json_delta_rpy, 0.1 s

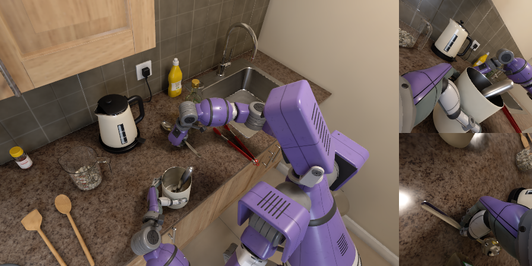R 583 86 18, 21 -53 -82, 6 84 -53, 0, tips 15 37 125, 23 52 125, 6 53 125, -10 41 61. L 400 289 80, 1 -96 -29, -100 -1 0, 96, tips 15 20 118, 21 -102 125, 4 -100 126, -13 -98 121. Camera 76 569 894, 43 -50 -76, -67 -74 10

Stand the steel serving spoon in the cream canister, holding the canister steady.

{"right": {"position": {"x": -0.7, "y": 0.7, "z": 6.2}, "rotation": {"roll": 0.2, "pitch": 0.1, "yaw": 0.0}, "thumb": {"thumb_x": 0.4, "thumb_y": 1.0, "thumb_z": -0.5}, "index": {"index_x": -0.6, "index_y": -1.2, "index_z": -0.5}}, "left": {"grip": 0.96}}
